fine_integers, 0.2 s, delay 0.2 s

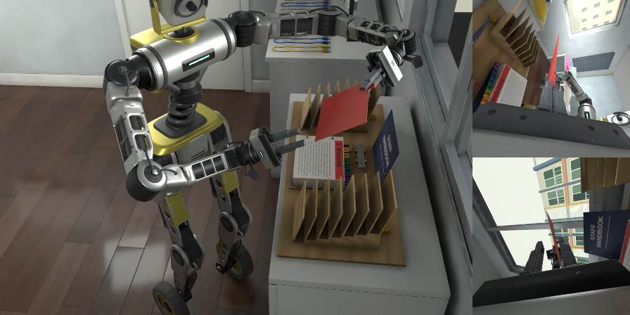R 434 68 1072, 70 59 40, 34 23 -91, 30. L 487 284 1155, 6 -95 -30, -43 -29 86, 1. Base. Camera 1175 -778 1894, -60 51 -62, 67 74 -5
43385,6821,107158,-10923,4773,-8096,3005,48741,28413,115490,18513,-3687,3623,84,0,0,0

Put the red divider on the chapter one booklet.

43374,6820,107170,-10918,4773,-8098,3005,47091,29191,114131,17889,-2985,2699,14,0,0,3
